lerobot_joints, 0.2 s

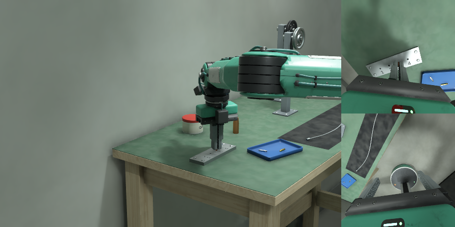R joints 116 12 -92 80 -66 98 -111, 577 25 311, 0 0 -100, 0 -100 0, 110. L joints -22 95 9 88 95 -77 -168, 466 679 28, 0 0 -100, 24 -97 0, 4. Torso joints 581. Camera -1054 969 599, 95 -10 -29, -11 -99 -1
{"right_j1.pos": 115.7, "right_j2.pos": 11.9, "right_j3.pos": -91.6, "right_j4.pos": 79.8, "right_j5.pos": -65.8, "right_j6.pos": 97.9, "right_j7.pos": -110.7, "right_grip.pos": 100, "left_j1.pos": -22.3, "left_j2.pos": 95.0, "left_j3.pos": 9.4, "left_j4.pos": 87.7, "left_j5.pos": 95.4, "left_j6.pos": -77.4, "left_j7.pos": -167.9, "left_grip.pos": 3, "t1.pos": 581.2}

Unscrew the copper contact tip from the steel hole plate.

{"right_j1.pos": 115.7, "right_j2.pos": 11.9, "right_j3.pos": -91.6, "right_j4.pos": 79.8, "right_j5.pos": -65.8, "right_j6.pos": 97.9, "right_j7.pos": -110.7, "right_grip.pos": 100, "left_j1.pos": -22.9, "left_j2.pos": 96.1, "left_j3.pos": 8.9, "left_j4.pos": 87.3, "left_j5.pos": 96.5, "left_j6.pos": -76.8, "left_j7.pos": -149.7, "left_grip.pos": 4, "t1.pos": 581.2}
